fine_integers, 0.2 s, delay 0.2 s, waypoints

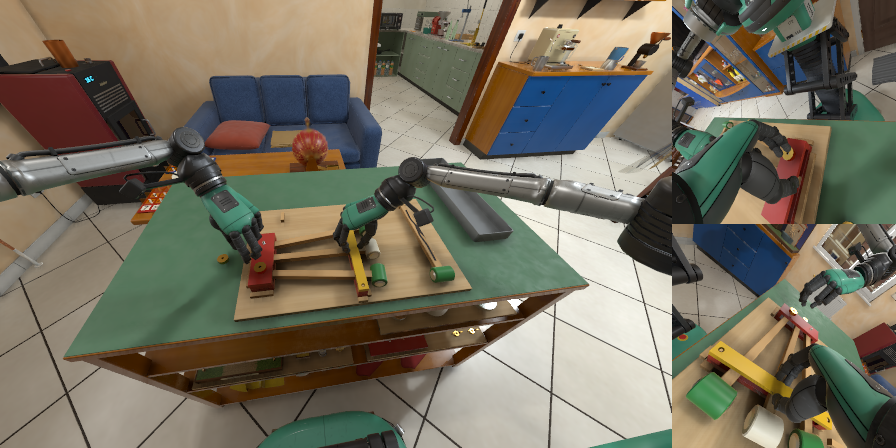R 491 -114 55, 0 6 -100, -1 100 6, 18, tips 15 31 124, 24 63 125, 6 64 125, -10 43 56, -22 42 51. L 472 138 99, -3 -2 -100, 72 69 -4, 36, tips 15 -21 124, 24 -72 125, 6 -72 125, -10 -40 66, -21 -39 59. Base. Head -8 37. Camera 146 -12 485, 70 -11 -71, -14 -99 2
49109,-11392,5545,-105,31401,873,1785,1478,3055,12400,2388,6321,12537,560,6359,12505,-1008,4341,5574,-2208,4218,5075,47238,13809,9922,-12236,-28706,474,3618,1517,-2102,12433,2420,-7193,12510,590,-7246,12510,-987,-4017,6567,-2095,-3932,5928,0,0,0,-1418,6454

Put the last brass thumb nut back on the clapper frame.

49058,-11309,5438,-126,31394,889,325,1377,3955,12100,2304,5781,12375,660,6059,12405,-1020,4365,5561,-2139,4131,5147,50080,18149,9955,1015,-31376,767,3673,1535,-2069,12407,2420,-7179,12514,517,-7255,12505,-994,-4010,6553,-2138,-3932,5864,-23,-28,3,-1578,6532
